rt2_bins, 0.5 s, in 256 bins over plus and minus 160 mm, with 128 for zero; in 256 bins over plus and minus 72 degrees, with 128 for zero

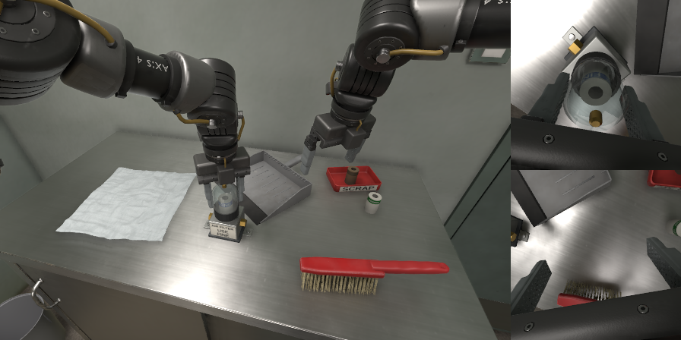R 577 -208 196, 19 6 -98, 30 -95 0, 110. L 573 25 109, 0 0 -100, 24 -97 0, 59. Camera 137 -8 510, 80 -7 -59, -9 -100 0

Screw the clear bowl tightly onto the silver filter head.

0 128 128 128 128 128 128 0 128 128 128 128 128 129 84
